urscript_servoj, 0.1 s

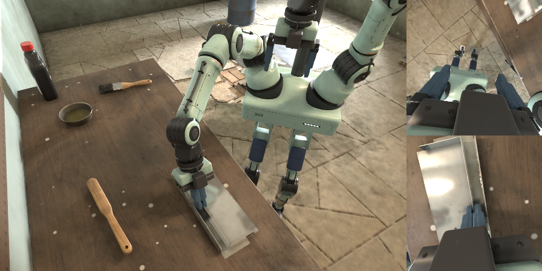R joints -1 48 -15 63 11 52 -64, 586 -209 905, 23 26 -94, 74 -67 -1, 4. L joints -48 21 3 79 -17 93 52, 292 -58 1189, 0 0 -100, 0 -100 0, 94. Torso joints 340. Camera 991 -79 1583, -68 -21 -70, -29 96 0
servoj([-0.0253, 0.8456, -0.2531, 1.0999, 0.1956, 0.9155, -1.1123]) # right
rq_move(243) # right
servoj([-0.8340, 0.3680, 0.0599, 1.3845, -0.2943, 1.6211, 0.8991]) # left
rq_move(0) # left
set_torso([0.340])

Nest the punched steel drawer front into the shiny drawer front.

rq_move(221) # right
